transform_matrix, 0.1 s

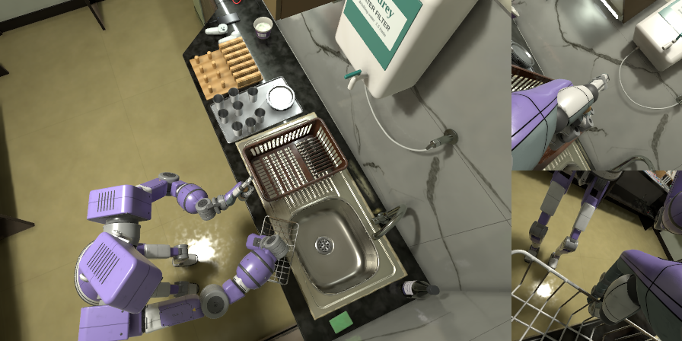R 533 39 916, 17 5 -98, -92 36 -14, 0, tips 14 42 123, 21 53 126, 4 50 124, -13 48 122. L 555 211 1120, 93 -35 5, -35 -94 -5, 0, tips 67 -94 80, 22 -39 60, 5 -38 52, -12 -36 49. Base. Camera 537 -127 2293, 1 35 -94, 100 -9 -2
right matrix: -0.343 -0.924 0.169 0.533 -0.933 0.356 0.051 0.039 -0.107 -0.140 -0.984 0.916; gripper: 0.000; thumb: 0.014 0.042 0.123; index: 0.021 0.053 0.126; middle: 0.004 0.050 0.124; ring: -0.013 0.048 0.122
left matrix: -0.068 -0.348 0.935 0.555 -0.024 -0.936 -0.351 0.211 0.997 -0.046 0.055 1.120; gripper: 0.000; thumb: 0.067 -0.094 0.080; index: 0.022 -0.039 0.060; middle: 0.005 -0.038 0.052; ring: -0.012 -0.036 0.049
base: 0.000 0.000 0.000

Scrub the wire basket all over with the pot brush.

right matrix: -0.344 -0.924 0.170 0.533 -0.933 0.356 0.051 0.039 -0.108 -0.141 -0.984 0.916; gripper: 0.012; thumb: 0.014 0.031 0.124; index: 0.021 0.066 0.125; middle: 0.004 0.061 0.124; ring: -0.013 0.061 0.122
left matrix: -0.067 -0.348 0.935 0.555 -0.024 -0.936 -0.351 0.211 0.997 -0.046 0.054 1.120; thumb: 0.064 -0.096 0.080; index: 0.022 -0.043 0.057; middle: 0.005 -0.042 0.053; ring: -0.012 -0.038 0.047
